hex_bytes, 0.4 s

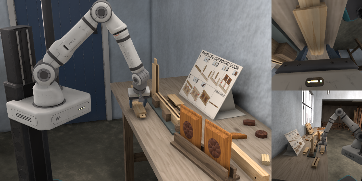R -6 709 1790, -9 87 49, -98 0 -18, 66. Base. Camera 739, -1 33 94, 100 2 0

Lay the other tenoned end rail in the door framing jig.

8517FE88D800800800670800800800
